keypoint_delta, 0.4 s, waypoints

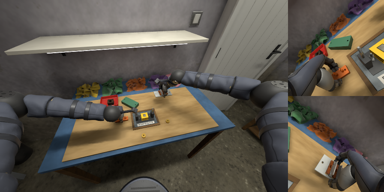R 135 457 520, 0 100 1, -20 -1 98, 53, tips 15 13 125, 23 80 125, 6 81 125, -10 43 56, -22 41 51. L -148 540 359, 0 100 0, 20 0 -98, 24, tips 15 -26 125, 24 -65 125, 6 -65 125, -10 -40 65, -21 -39 58. Base. Head -2 43. Camera 567, 0 69 73, 100 0 0

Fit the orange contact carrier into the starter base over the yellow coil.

R500500500497499515503499486t501523497i499488498m500490497r500500500l500500500 L500497500497501516503501485t502476492i498511497m499511496r500500496l501499497 B500500500
